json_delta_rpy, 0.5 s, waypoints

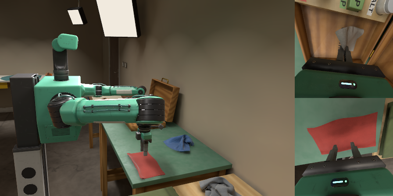R 470 -153 77, 0 0 -100, 3 -100 0, 44. L 643 441 86, 15 1 -99, 99 7 15, 4. Base. Camera 150 -1209 648, 29 93 -24, 96 -29 3

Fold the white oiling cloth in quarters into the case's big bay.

{"right": {"position": {"x": 0.1, "y": 0.0, "z": 0.0}}, "left": {"position": {"x": -26.8, "y": -1.1, "z": -22.1}, "rotation": {"roll": 0.9, "pitch": -10.6, "yaw": -0.1}, "grip": 0.05}, "base": {"forward": 0.1, "left": 0.0, "turn_left": 0.0}}
